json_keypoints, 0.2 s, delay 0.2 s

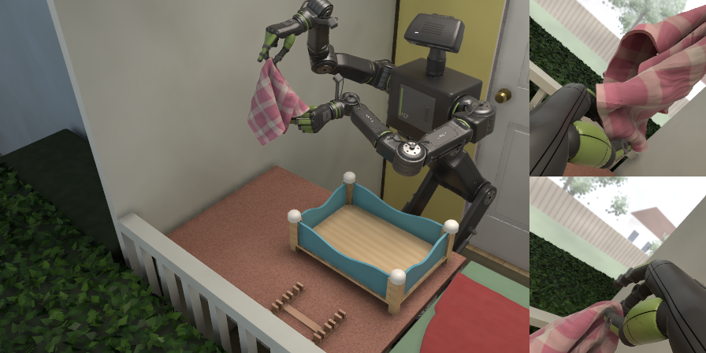R 635 -110 659, 53 -1 -85, 85 -2 53, 13, tips 21 43 122, 24 94 127, 5 48 126, -10 43 56, -22 42 51. L 572 -121 438, 76 -63 -13, -65 -75 -14, 0, tips 16 -37 125, 25 -49 125, 8 -48 126, -9 -41 57, -21 -41 52. Base. Camera 1439 1123 1281, -42 -70 -58, -83 56 -6
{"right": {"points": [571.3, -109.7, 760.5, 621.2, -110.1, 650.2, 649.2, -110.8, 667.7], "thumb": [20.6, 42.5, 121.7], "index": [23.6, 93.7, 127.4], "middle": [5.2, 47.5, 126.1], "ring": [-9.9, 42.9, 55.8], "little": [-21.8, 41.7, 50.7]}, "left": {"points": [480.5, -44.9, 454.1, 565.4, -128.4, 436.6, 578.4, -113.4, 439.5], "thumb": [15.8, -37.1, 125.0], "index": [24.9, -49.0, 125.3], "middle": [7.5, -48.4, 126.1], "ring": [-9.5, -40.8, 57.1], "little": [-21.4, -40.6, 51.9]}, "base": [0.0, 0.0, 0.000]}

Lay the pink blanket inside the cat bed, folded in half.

{"right": {"points": [583.7, -138.8, 740.0, 638.8, -139.6, 633.0, 656.2, -140.0, 643.9], "thumb": [17.1, 49.6, 118.9], "index": [23.7, 93.6, 127.4], "middle": [4.6, 38.5, 120.1], "ring": [-10.0, 43.1, 55.8], "little": [-21.5, 41.7, 50.6]}, "left": {"points": [455.9, -4.6, 513.7, 542.9, -80.6, 480.0, 555.7, -66.8, 488.0], "thumb": [17.7, -59.6, 116.5], "index": [19.9, -38.0, 120.3], "middle": [4.7, -37.8, 119.3], "ring": [-10.1, -43.4, 55.6], "little": [-21.6, -42.0, 50.6]}}
